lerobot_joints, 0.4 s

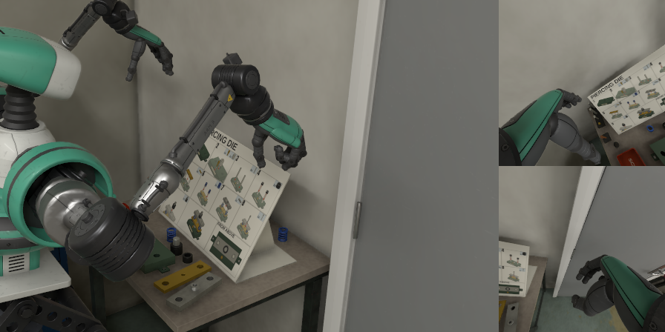R joints 53 105 -8 111 104 -85 46, 391 -398 420, 7 28 -96, 93 -36 -4, 30, tips 15 25 124, 24 69 126, 6 70 125, -10 40 67, -21 39 59. L joints 106 50 -51 111 80 -112 53, 437 187 435, 0 0 -100, -100 0 0, 96, tips 15 12 123, 21 -106 124, 4 -106 125, -13 -107 122, -28 -104 102. Torso joints 258. Base. Camera -303 -1242 907, 55 73 -42, 81 -59 4
{"right_j1.pos": 52.5, "right_j2.pos": 104.8, "right_j3.pos": -8.1, "right_j4.pos": 111.3, "right_j5.pos": 104.1, "right_j6.pos": -85.2, "right_j7.pos": 45.8, "right_grip.pos": 31, "right_thumb_x.pos": 15.0, "right_thumb_y.pos": 24.5, "right_thumb_z.pos": 124.0, "right_index_x.pos": 23.8, "right_index_y.pos": 68.8, "right_index_z.pos": 125.6, "right_middle_x.pos": 6.0, "right_middle_y.pos": 69.6, "right_middle_z.pos": 125.3, "right_ring_x.pos": -10.0, "right_ring_y.pos": 40.1, "right_ring_z.pos": 66.5, "right_little_x.pos": -21.0, "right_little_y.pos": 38.9, "right_little_z.pos": 59.2, "left_j1.pos": 106.3, "left_j2.pos": 50.1, "left_j3.pos": -50.8, "left_j4.pos": 111.4, "left_j5.pos": 79.7, "left_j6.pos": -112.2, "left_j7.pos": 53.4, "left_grip.pos": 100, "left_thumb_x.pos": 15.1, "left_thumb_y.pos": 12.0, "left_thumb_z.pos": 123.1, "left_index_x.pos": 21.1, "left_index_y.pos": -105.7, "left_index_z.pos": 124.2, "left_middle_x.pos": 4.0, "left_middle_y.pos": -106.2, "left_middle_z.pos": 125.3, "left_ring_x.pos": -12.5, "left_ring_y.pos": -106.9, "left_ring_z.pos": 121.5, "left_little_x.pos": -28.1, "left_little_y.pos": -104.4, "left_little_z.pos": 102.2, "t1.pos": 258.0, "forward.pos": 0.0, "left.pos": 0.0, "turn_left.pos": 0.0}

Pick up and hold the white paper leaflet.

{"right_j1.pos": 68.3, "right_j2.pos": 91.6, "right_j3.pos": -24.2, "right_j4.pos": 114.8, "right_j5.pos": 96.3, "right_j6.pos": -89.5, "right_j7.pos": 47.9, "right_grip.pos": 31, "right_thumb_x.pos": 15.1, "right_thumb_y.pos": 23.8, "right_thumb_z.pos": 124.8, "right_index_x.pos": 23.8, "right_index_y.pos": 68.8, "right_index_z.pos": 125.7, "right_middle_x.pos": 6.0, "right_middle_y.pos": 69.2, "right_middle_z.pos": 125.4, "right_ring_x.pos": -10.2, "right_ring_y.pos": 40.3, "right_ring_z.pos": 66.1, "right_little_x.pos": -20.6, "right_little_y.pos": 38.9, "right_little_z.pos": 59.1, "left_j1.pos": 106.5, "left_j2.pos": 50.0, "left_j3.pos": -50.8, "left_j4.pos": 111.2, "left_j5.pos": 79.7, "left_j6.pos": -112.3, "left_j7.pos": 53.3, "left_grip.pos": 100, "left_thumb_x.pos": 15.1, "left_thumb_y.pos": 12.0, "left_thumb_z.pos": 123.1, "left_index_x.pos": 21.1, "left_index_y.pos": -105.7, "left_index_z.pos": 124.2, "left_middle_x.pos": 4.0, "left_middle_y.pos": -106.2, "left_middle_z.pos": 125.3, "left_ring_x.pos": -12.5, "left_ring_y.pos": -106.9, "left_ring_z.pos": 121.5, "left_little_x.pos": -28.1, "left_little_y.pos": -104.4, "left_little_z.pos": 102.2, "t1.pos": 257.1, "forward.pos": 0.0, "left.pos": 0.0, "turn_left.pos": 0.0}
